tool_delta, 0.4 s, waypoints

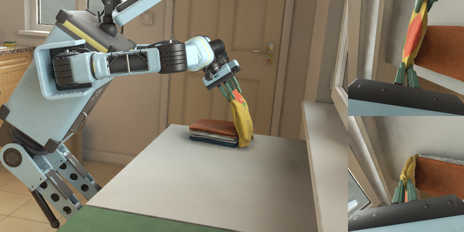R 241 327 1689, 60 80 3, -80 59 8, 8. L 284 326 1822, 50 80 -34, -78 59 24, 7. Base. Camera 524, 1 24 97, 100 -6 0

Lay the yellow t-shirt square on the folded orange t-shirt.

R483608494498499497498 L502611494496500499498 B500500500
